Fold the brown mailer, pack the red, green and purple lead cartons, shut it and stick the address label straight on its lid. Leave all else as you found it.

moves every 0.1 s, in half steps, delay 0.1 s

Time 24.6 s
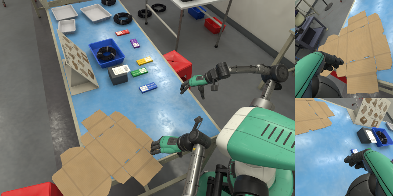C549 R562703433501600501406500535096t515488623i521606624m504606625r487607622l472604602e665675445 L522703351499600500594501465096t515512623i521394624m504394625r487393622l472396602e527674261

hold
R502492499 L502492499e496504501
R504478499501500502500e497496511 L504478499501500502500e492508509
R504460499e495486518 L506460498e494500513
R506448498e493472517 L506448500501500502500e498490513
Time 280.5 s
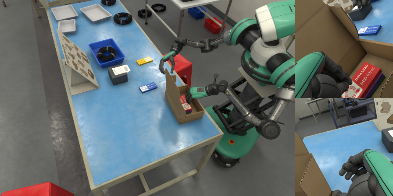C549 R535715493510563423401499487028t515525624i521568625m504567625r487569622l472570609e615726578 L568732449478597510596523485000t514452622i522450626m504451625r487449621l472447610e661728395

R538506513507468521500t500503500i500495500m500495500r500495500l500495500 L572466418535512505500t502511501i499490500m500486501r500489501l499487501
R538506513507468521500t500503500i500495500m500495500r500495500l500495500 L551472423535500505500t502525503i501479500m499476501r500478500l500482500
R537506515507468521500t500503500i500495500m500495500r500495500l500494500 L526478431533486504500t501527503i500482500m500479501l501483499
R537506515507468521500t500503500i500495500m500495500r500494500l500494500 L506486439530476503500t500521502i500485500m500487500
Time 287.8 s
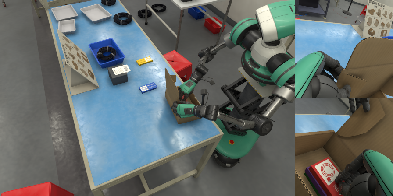C549 R559744458484598485428478434000t513542620i523550626m503549624r487551622l472553610e611731557 L544714427489556582597490520005t515461622i520441624m505439624r487440622l472438609e649723399

Ri499499500 Lt503485493i500510496m500502499
Lt503485493i500511496m500502499
Lt503483493i500514495m500505499r500502500l500502500
Ri499499500 Lr500504500l500504500
L505500503497500505500t503482493i499515495m500505499
Rt498500501m500503502 L515500506494500515500t503481491i499515494m500505498r500503500l500503500
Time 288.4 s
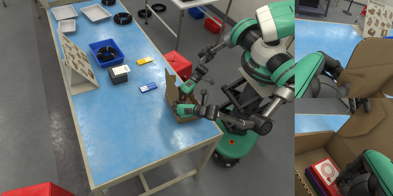C549 R559744458484598485428478434000t512542620i522550625m503549624r487551622l472553610e611731557 L544714428489556582597490520001t515458621i521442624m505442623r487441622l472439609e649723399

Ri500499500 L515500508494500515500t503480491i499516494r500502500l500502500
L508500506497500509500m500506498r501505498l500502500
Rt501510496i499494497m500499500
Rt503521491i498487494m500496498 Lt503478490r501505498l500501500
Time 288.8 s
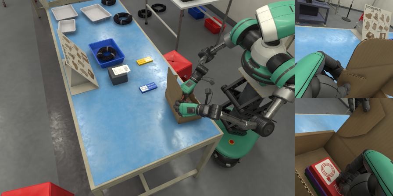C549 R559744458484598485428478434000t512542621i522549625m503549624r487551622l472553610e611731557 L546714428484557580598499521001t515459622i522443624m505443624r487444622l472443609e653726399

Rt504525489i498485493m501494498
R503490503501502497500
R508446506500504500500t504521490m502494498
R510408505494510506500t506521490
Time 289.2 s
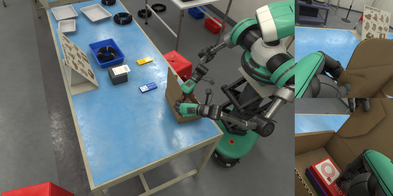C549 R560744458484598486428479434000t511548620i520548625m502550625r487551622l472553610e611731556 L546714428483557580598499521000t516459622i522443625m504443624r488445622l472444609e653726399

R513396502487514513500i500485493m502492496e484486488 Lt502485494i498513495m500504498r500502499
R512406498481518519500 Lt501487495i498512496
R511420496478520524500t505518491i500488494m501492496
R509430495476520524500t504512494i499493497m501496498r500503500l499503501 Lm500503499
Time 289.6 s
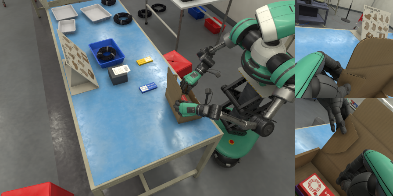C549 R562724458474594479424467444000t512549620i522547625m503551626r487551622l472553610e608729554 L546714429484557580598499521001t516459622i520443625m504443624r487445622l472444609e653726399

R506432494476520524500t501490501i500511502m500512501r500513501l497513503 Lt502484494i500513495m500504499l500501500
R499426492479520526500t500466504i500532503m500529502r499530501l498528501
R488418489480518530500t500459503i502539502m499531501r500532500l502524500 Lt502481492i500514494m500505498
R476410485483514531500t500466501i500528500m501519499r501522499l502520497e479482469 Lt502483493i499513495l500501500
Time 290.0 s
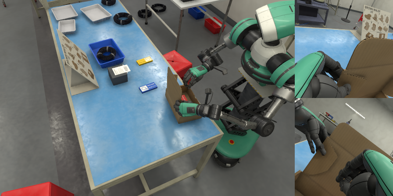C549 R562709456454584470425446462006t513540622i523558626m503563627r487565623l470567612e609731550 L546714428484557580598499521001t516459623i521443625m504444624r487445622l472445609e653726399

R465404482485510530500t501483499i499513498m501512498l502511497e471474468 Lt502485494i499513495m500504498
R458402480486510530500t501494500e468468466 Lt502483493i499514495m500505498
R455402479486508530500e470468466
R453404477486508530500t501500501i499500500m501501500e471466468 Lt502480491i500515493m501505497
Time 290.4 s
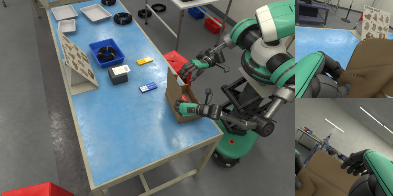C549 R555688453435568466436427475065t513506623i522587626m503586626r488587622l472588609e604726543 L546714428484557580598499521001t516459623i520443625m504444624r487445622l472446609e653726399

R447408479486508530500e470462472 Lt502482492i500514494r500501500
R431432476489506525500t501501501e465448488 Lt502480491i500515493
R413472471494504515500e469454495 Lt502477490i499517493m500506498r500502500
R405510472498502507500e483472493 Lt502479490i498516493
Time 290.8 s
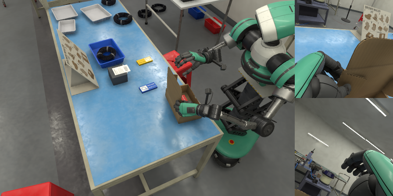C549 R543670448422551465451414485065t514506624i521587626m504587626r488587622l473589609e597717538 L546714428484557580598499521001t516459623i521443625m505444624r487445622l472446609e653726399

R414534475e495492491 Lt501483493i498514494m500505498
R447538486 Lt501481491i498516493r501503499
R493534498 Lt502478490i500517493m500506497
R528524508 Lt502476488i499518492m500507496
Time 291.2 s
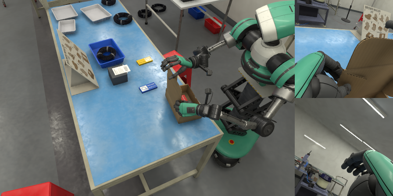C549 R526673443420548465453413486065t515507625i521587626m504587626r488587622l473589609e595714536 L546714428483557580598499521000t516459623i520443625m505444625r487446622l472446609e653726399

R540518512 Li500518492
R544518513499500498500
R544526513502500493500
R544540513505500488500t500493499e512520519
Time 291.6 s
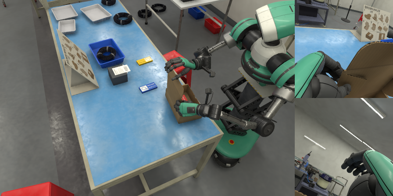C549 R533677445420548465454412487059t515512625i521587626m504587626r488587622l473589609e597718539 L547714429484557580598499520000t516460623i522444625m504445624r488446622l472446609e654726399

R539556510505500488500t500489499e515522520
R528558508506500481500t500486499
R509542503508500472500t500488499 Li497514493m500505497
R500526500510500465500t500491499
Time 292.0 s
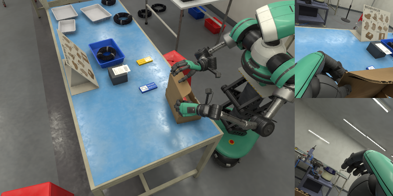C549 R542685448425556466446417484062t515509624i521587626m504587626r488587622l473589609e600722542 L547714429484557580598499520000t516461623i523446624m504445624r488445623l472446609e654726399

R497522499511500463500
R497522499513500462500e484476478
R497522499513500462500e477464487
R496524501512500460500t498492499e472458492 Lt504473487i498513494m501506498
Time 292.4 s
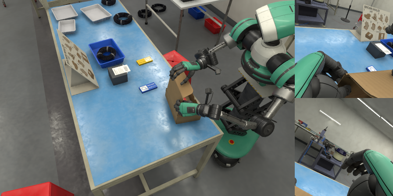C549 R542690448441575471427435480064t516508624i521587626m504587626r488587622l473589609e598719537 L547714429484557580598499520001t515461623i522447624m504445624r488444623l472446609e653726399

R496526499512498460500t498490500e475456493
R494526500512498460500t497488500e477456493
R493528498513500462500e479456492 Li500511495m500505497
R493532498513500462500t496485499e480458492
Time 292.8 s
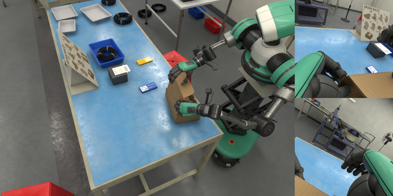C549 R542693448464590477413459475060t517512624i521587626m504587626r488587622l473589609e593709535 L547714429484558580598499520001t514462623i520447624m505445624r487443623l472446609e654726399

R493532498513500462500e482458491
R491532499513500462500t494486498e484458490 Lt507472487i499509496m500506497r500509497
R492532501513500462500e486458490 Lt508471486r501510496
R492530501511498463500t493491499e490460489 Li499507497
